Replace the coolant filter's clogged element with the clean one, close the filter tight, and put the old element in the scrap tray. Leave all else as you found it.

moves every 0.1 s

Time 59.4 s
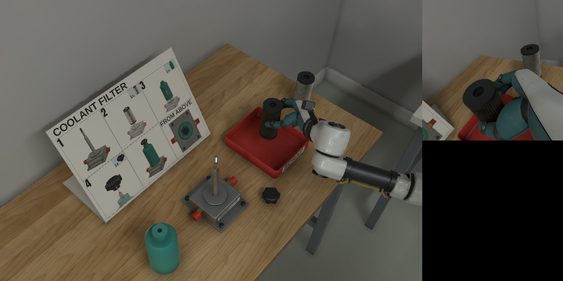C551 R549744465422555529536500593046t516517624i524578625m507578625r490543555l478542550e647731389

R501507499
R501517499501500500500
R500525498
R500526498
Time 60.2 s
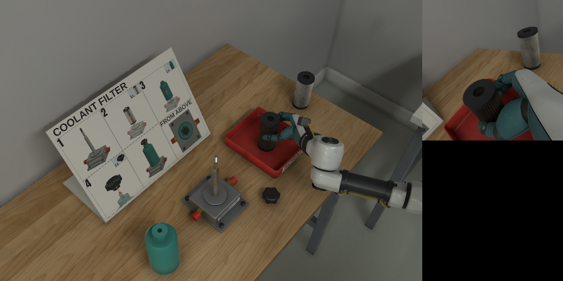C551 R548758465422555530536500593047t516516625i524578625m507578625r490543555l478542550e645732385

Rt500497500i500503500m500503500
Rt500496500i500505500m500505500
Rt500490499i500509500m500509500r500498504l500498504
Rt500493500i500505500m500505500l500499503
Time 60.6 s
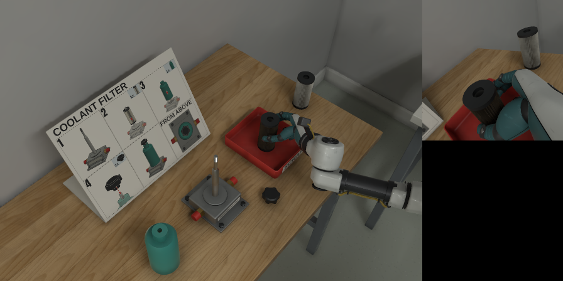C551 R549758465422555530536500593059t516510625i524584626m507584625r490543556l478541551e645732386

Rt499498500i500501500m499501500r500498507l501498505
Rr500500504l501499502
Rr500500502l500500502
Rt500501500i500499500m500499500r500500502l500500502
hold
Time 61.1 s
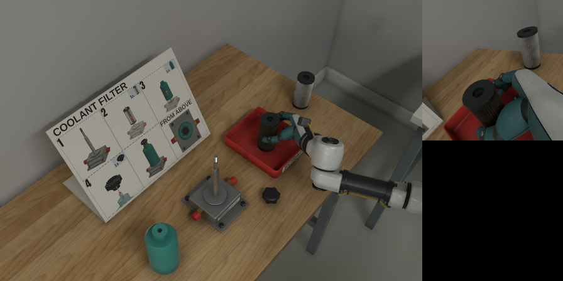C551 R549758465422555530536500593062t515508625i524585626m506585625r490541563l478540557e645732386

Rr500500502
Rr500500502l501500502
hold
Rr500499501
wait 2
R509494496t500496500i500504500m500504500
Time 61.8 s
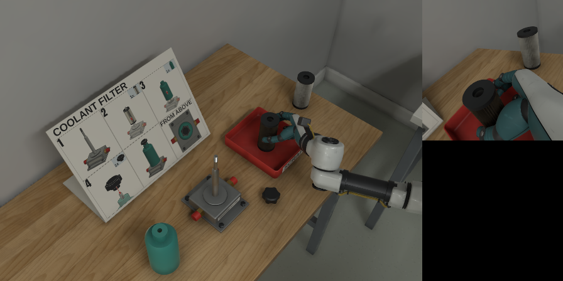C551 R549758465422555530536500593062t515508625i524585626m506585625r490540566l479540559e645732386

R519490493
R527488492
R530488495500501500500
R534490507500503500500m500501500
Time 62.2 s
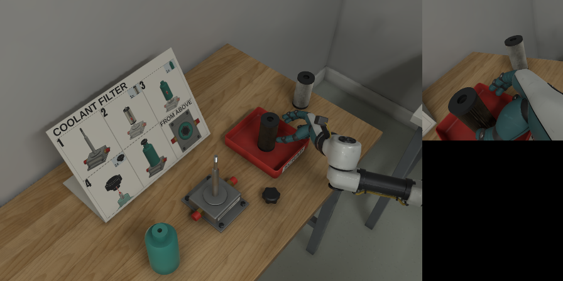C551 R560754463422555531537500593069t515505625i524589626m506589625r490540566l479540559e657732387

R537494521501506500500
R539498535501508501500
R540500543500509501500
R540501546500509500500
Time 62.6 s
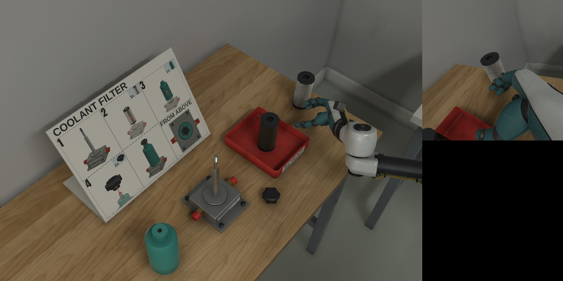C551 R574753476425554538545500589070t515504625i524589626m506589625r490540566l479540559e669725397

R540502545500510500500
R536501540500509500500
R530500535500508500500
R524500527501506500500
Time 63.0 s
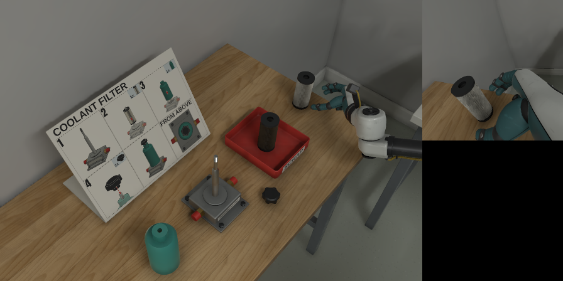C551 R591755495431554548557500582070t515504625i524589626m506589625r490540566l479540559e674716406

R516500518501504500500
R508499509
R502498503500501500500
hold
hold
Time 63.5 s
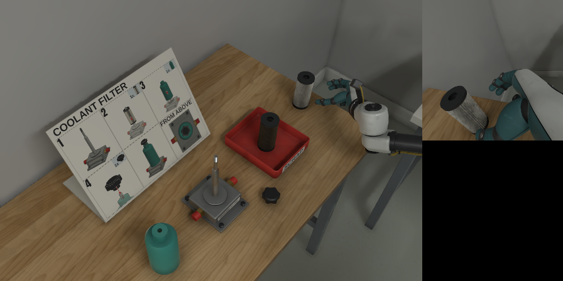C551 R595755499432553550559500581070t515504625i524589626m506589625r490540566l479540559e675715407

hold
hold
R494501503
R488504508
R483507512
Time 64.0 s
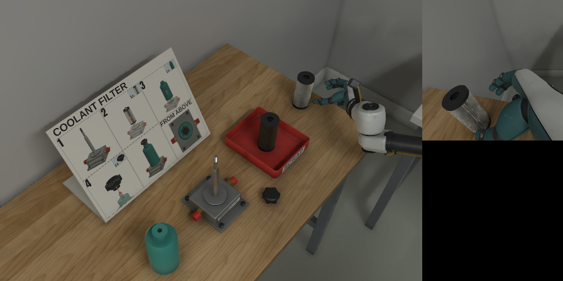C551 R592756501432553550559500581070t515504625i524589626m506589625r490540566l479540559e670717406

R480508513t500505500i500496500m500495500
R479509513
R480508513i500496500m500495500
R483506511t500504500
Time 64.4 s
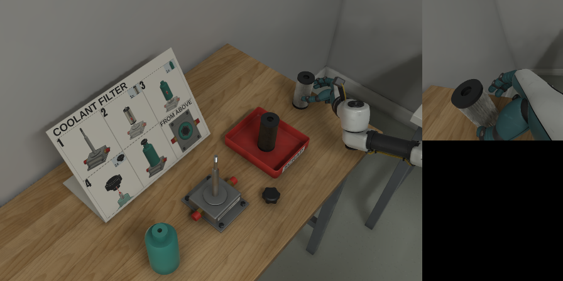C551 R584760507432553550559500581061t515509625i524585626m506584625r490540566l479540559e655720405

R487504508t501514499i499493500m500493499r500501498l500500499
R494502503t500504500i499497500m500497500r500501500l500499500
R499499500t500497500i500501500m500502500r500500501
Rt499494500l500500501
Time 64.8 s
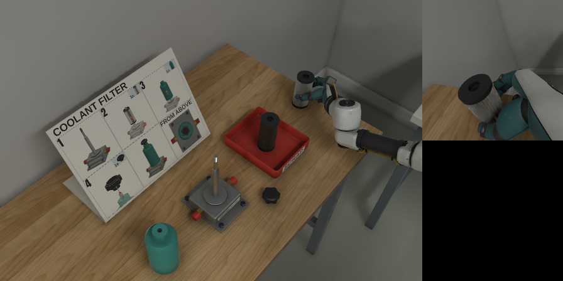C551 R581762510432553550559500581053t515514624i523582626m506582625r490541566l479539559e647719405

Rt500505500i500494500m501500500
Rt500512500i500488500m500499500
Rt500512500i500488500m499500500
Rt501512498i499495499m499494499r500500499l501500499
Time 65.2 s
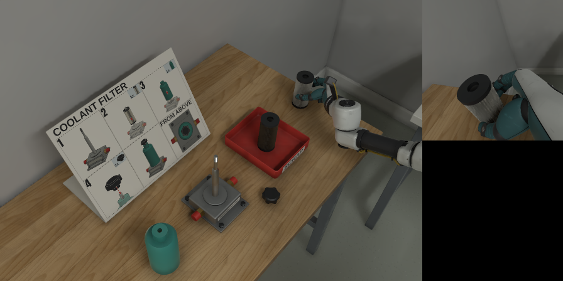C551 R581762510432553550559500581050t515515625i524578626m506582625r490540566l478539560e647719405

Rt502527493i498488497m500486497r500500497l501500497
Rt504538487i498480495m500481495
Rt504536488m500483495r500500497l501500497
Rt504538487i498476495m500480495r500500497
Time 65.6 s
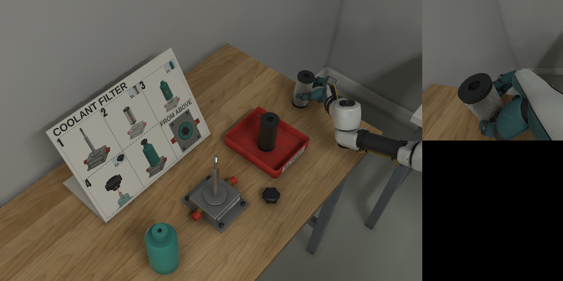C551 R581762510432553550559500581046t515518624i524579626m506579625r490540563l479539556e647719405

Rr500500497l501500498
Rr500500497l500500498
hold
Rt504539487r500501497l500500498
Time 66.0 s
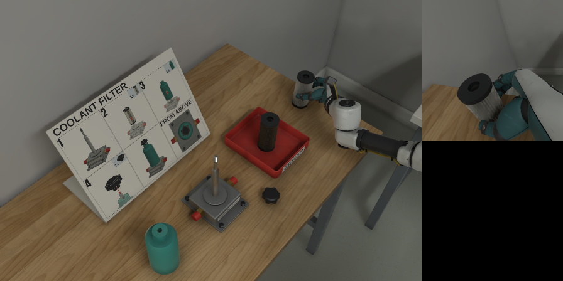C551 R581762510432553550559500581046t515518624i524578626m506579625r490540559l479539554e647719405

R500491499
R500481498
R497470494500499500500r500501498l500501499
R491462486500497500500
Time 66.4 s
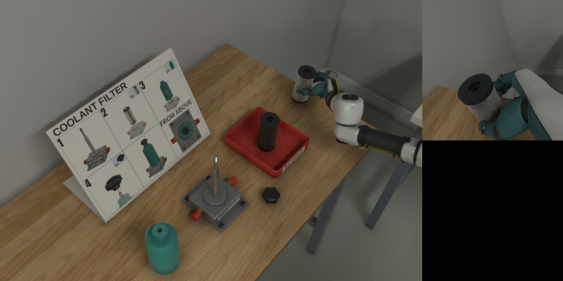C551 R580754508431554549558500581046t515518624i524578626m506578625r490541557l479540552e651719406

R484458476500495500500
R477457467500493500500r499502499l500501499
R471459461500491500500
R468460458500490500500
